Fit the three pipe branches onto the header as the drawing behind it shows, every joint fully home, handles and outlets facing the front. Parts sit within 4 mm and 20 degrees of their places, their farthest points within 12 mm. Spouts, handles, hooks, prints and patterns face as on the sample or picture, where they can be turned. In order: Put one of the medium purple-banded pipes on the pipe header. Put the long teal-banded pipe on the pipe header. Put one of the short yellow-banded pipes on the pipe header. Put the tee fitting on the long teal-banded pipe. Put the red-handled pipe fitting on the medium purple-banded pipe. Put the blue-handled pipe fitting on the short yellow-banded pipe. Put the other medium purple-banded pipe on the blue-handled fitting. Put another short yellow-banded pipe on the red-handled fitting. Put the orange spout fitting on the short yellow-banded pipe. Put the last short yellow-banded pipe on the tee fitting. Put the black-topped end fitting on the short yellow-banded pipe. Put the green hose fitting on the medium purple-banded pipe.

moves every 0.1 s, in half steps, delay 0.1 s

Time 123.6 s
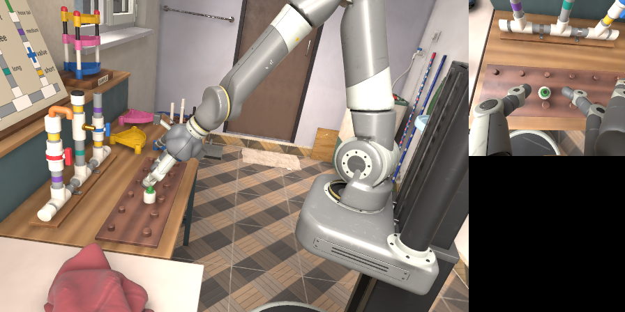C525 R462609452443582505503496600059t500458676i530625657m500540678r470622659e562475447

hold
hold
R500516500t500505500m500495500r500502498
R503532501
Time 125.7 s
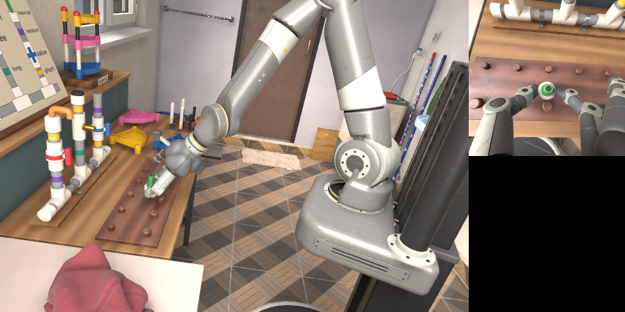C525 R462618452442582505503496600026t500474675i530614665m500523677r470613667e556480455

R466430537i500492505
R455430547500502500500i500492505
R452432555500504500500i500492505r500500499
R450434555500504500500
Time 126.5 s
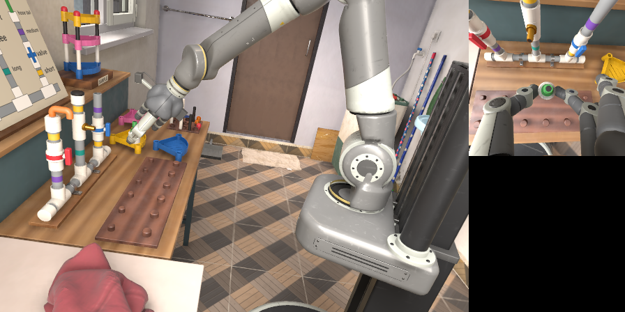C525 R443588473443582507507496600026t500474675i530599675m500523677r470606671e559475439

R450436555501504502500
R450436555500504500500
R451438553r500498501
R457444546501502502500
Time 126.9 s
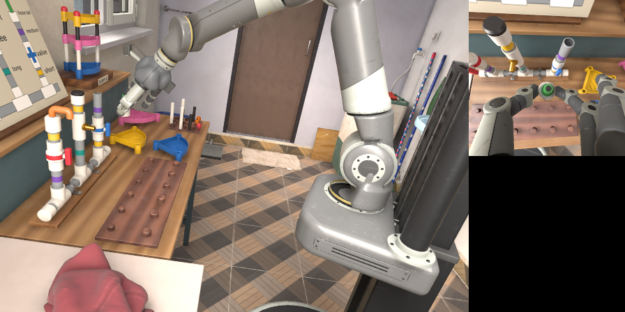C525 R432574485444582509510496599026t500474675i530599675m500523677r470599675e553477441

R464452542
R472464530501502502500
R482478519
R491488509
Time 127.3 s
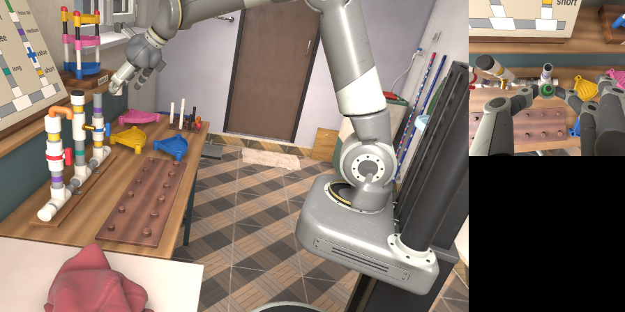C525 R424563494444582510511496599026t500474675i530599675m500523677r470598675e548480444

hold
hold
hold
R486500502
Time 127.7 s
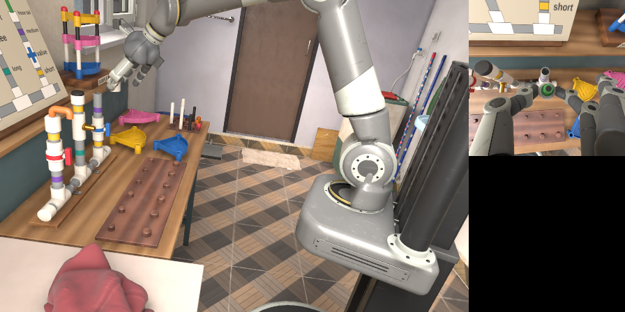C525 R423562495443582510512496599026t500474675i530599675m500523677r470598675e547481444

R469502503
R452508502497500499500
R444510503
R457514502
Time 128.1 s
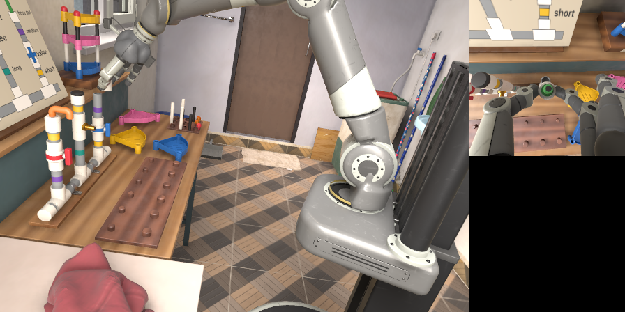C525 R415563496444582509512497599026t500474675i530599675m500523677r470598675e541484446

R476518500
R492512501
R498506501
R502506499
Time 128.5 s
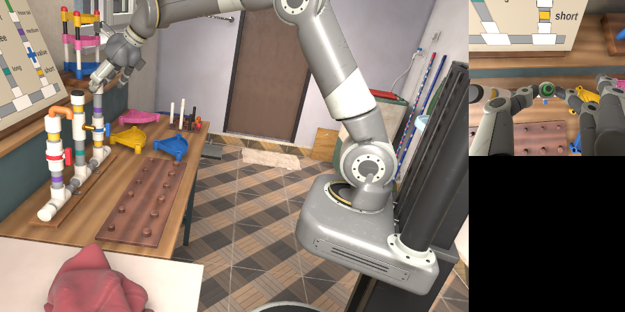C525 R410566496444582509512497599026t500474675i530599675m500523677r470598675e536488447

R502506499
R501508502
R501512502
R500516500
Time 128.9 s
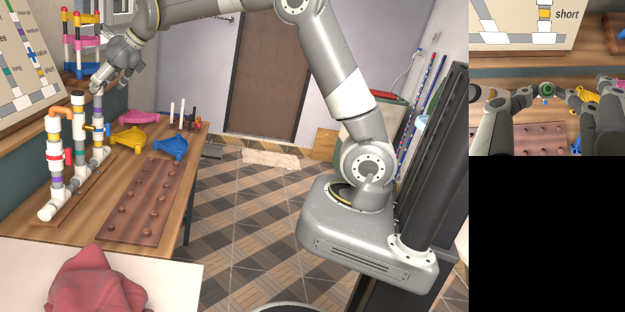C525 R410567496443582509512497599025t500474675i530599675m500523677r470598675e536488447

R500518500
R500518500
hold
hold
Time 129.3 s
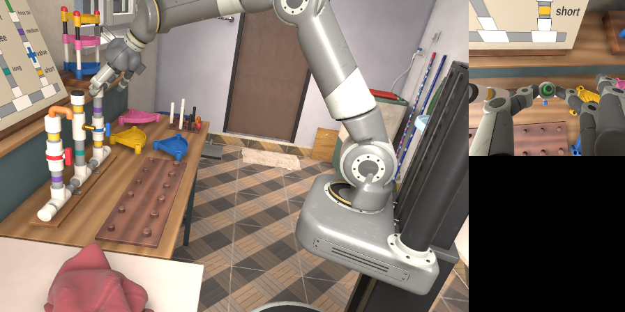C525 R410568496443582510512497599025t500474675i530599675m500523677r470598675e535488447

hold
R500512500
R500518500
R500522500
R499522498
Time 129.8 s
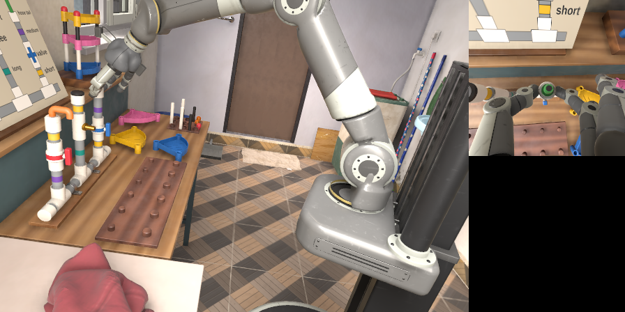C525 R410569496443582510512496599025t500474675i530599675m500523677r470598675e535488447

R499522498
R499522498
R499522498
R500524500
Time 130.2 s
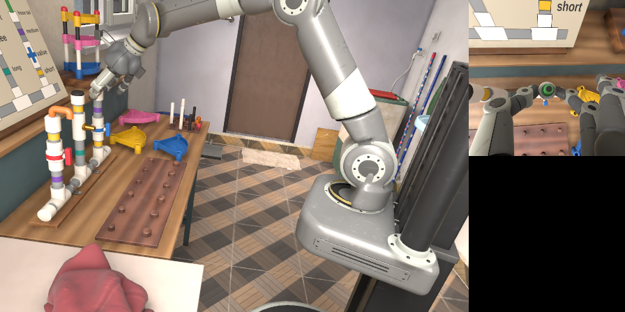C525 R410571496443581510512496599025t500475675i530599675m500523677r470598675e535489448

R500526500
R499526498
R499526498
R501528497
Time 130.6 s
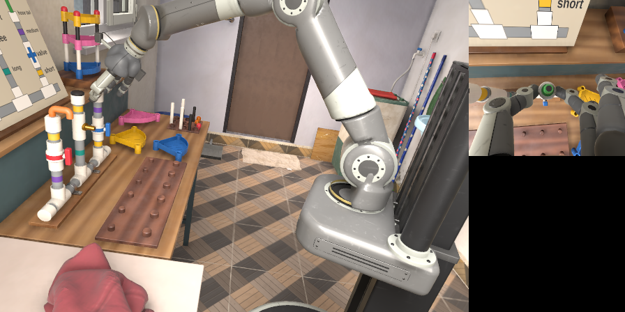C525 R410573496443581510512496599025t500475675i530599675m500523677r470598675e535489448

R499534498
R499536498
R499538498
hold
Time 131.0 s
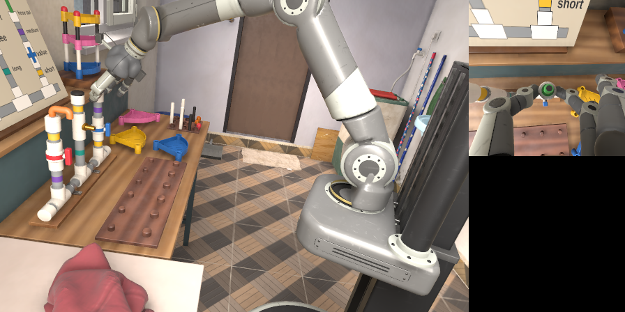C525 R410573496442581510512496599025t500475674i530599675m500523677r470598675e535489448

hold
R500518500t500513495m500478492
R500500500t500499500m500499500
R497498499t500499500m500501500
R499498498t500498500m500502500
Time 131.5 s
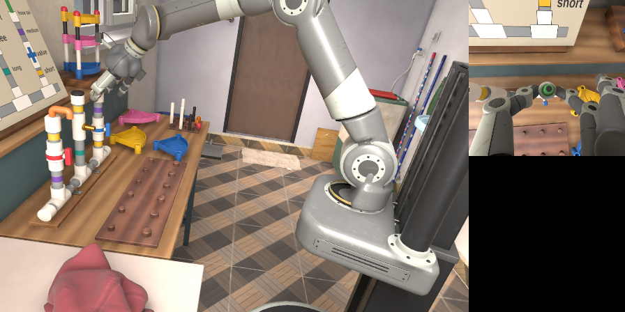C525 R410573496443581510512496599026t500474675i530599675m500524677r470598675e535489448

Rt500497500m500503500
R503496501t500492500i500507496m500508500r500508496
R509486500t500483501i500514491m500517500r500515491
R518472496t500476501i500515491m500523500r500515490
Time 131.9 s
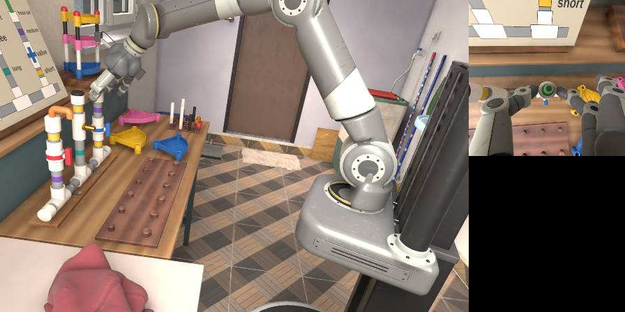C525 R410572496444582509512497599033t500471675i530599675m500527678r470598675e535489448

R540462486501498502500t500480501i500514490m500519500r500513491
R561458475501496506500t500487500i500512490r500513490
R580464464500494509500i500509492r500510492
R589472455500494511500i500506495
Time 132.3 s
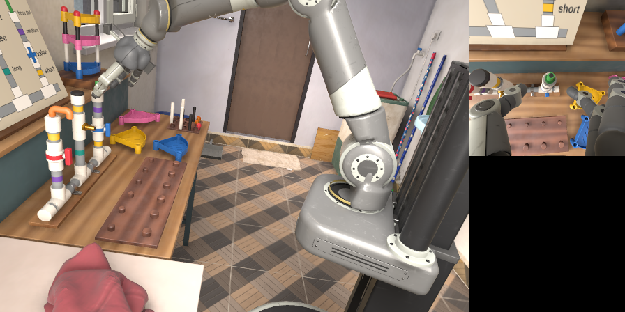C525 R418564493441580509510496599080t500448676i530618663m500551678r470618663e545482445

R593478454501494513500r500503497
R592480452501492513500i500502499
R583482456500492511500
R570486462500494509500
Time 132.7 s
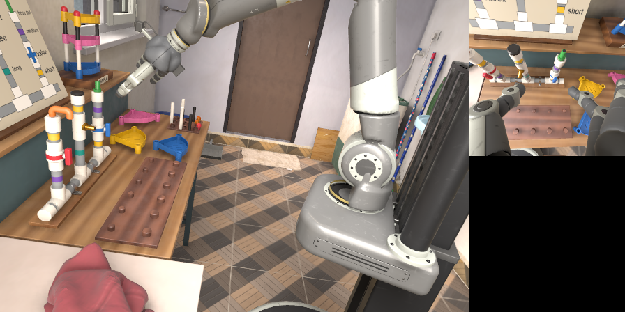C525 R436559484434575507507496600084t500446676i530624657m500553678r470624658e568472438

R551490472
R534492483498498501500
R515496493
hold
